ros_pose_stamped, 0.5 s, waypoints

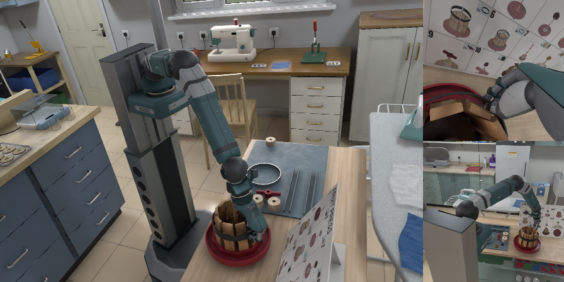R 635 -263 907, -30 5 -95, 90 -31 -30, 0, tips 14 41 124, 24 53 125, 6 54 125. Base. Camera 1039 -834 1699, -57 63 -53, 79 59 -14
pose: {position: {x: 0.6348, y: -0.2627, z: 0.9067}, orientation: {x: -0.802, y: -0.577, z: 0.108, w: 0.110}}
gripper: {position: 0.0000}
thumb: {thumb_x: 0.0143, thumb_y: 0.0412, thumb_z: 0.1243}
index: {index_x: 0.0236, index_y: 0.0531, index_z: 0.1246}
middle: {middle_x: 0.0058, middle_y: 0.0535, middle_z: 0.1250}
base: {forward: 0.0000, left: 0.0000, turn_left: 0.000}

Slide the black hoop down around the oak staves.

pose: {position: {x: 0.6307, y: -0.2608, z: 0.8919}, orientation: {x: -0.800, y: -0.577, z: 0.112, w: 0.121}}
thumb: {thumb_x: 0.0149, thumb_y: 0.0573, thumb_z: 0.1181}
index: {index_x: 0.0222, index_y: 0.0468, index_z: 0.1221}
middle: {middle_x: 0.0054, middle_y: 0.0458, middle_z: 0.1212}
base: {forward: -0.0001, left: 0.0000, turn_left: 0.000}
